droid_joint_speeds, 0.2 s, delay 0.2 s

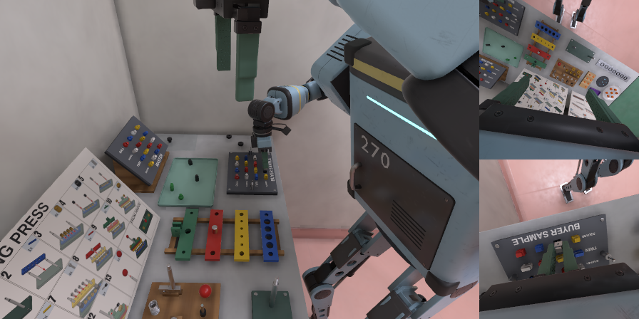R joints -27 57 24 131 67 -88 36, 209 -408 53, -10 17 -98, 25 96 14, 15. L joints 135 4 -73 69 -69 115 -105, 432 -12 524, 0 0 -100, 0 100 0, 110. Torso joints 471. Base. Camera 511 327 632, -21 -78 -58, -97 25 2

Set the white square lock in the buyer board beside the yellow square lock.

[0.01, 0.01, -0.01, -0.01, 0.01, 0.00, 0.00, 1.00, 0.00, -0.01, -0.01, -0.02, -0.01, 0.00, -0.01, 0.00, 0.000, 0.000, 0.000, 0.00]
